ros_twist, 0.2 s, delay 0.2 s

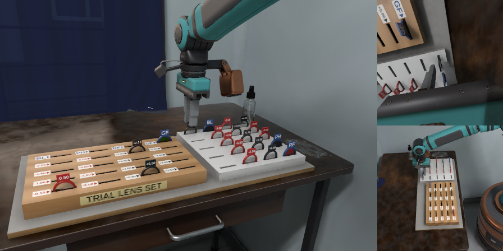R 750 1 73, 0 0 -100, 100 1 0, 22. Camera 68 317 338, 85 -39 -35, -40 -92 4

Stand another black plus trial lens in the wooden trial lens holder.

twist: {linear: {x: 0.000, y: 0.003, z: 0.004}, angular: {x: 0.00, y: 0.00, z: 0.00}}
gripper: {position: 0.000}
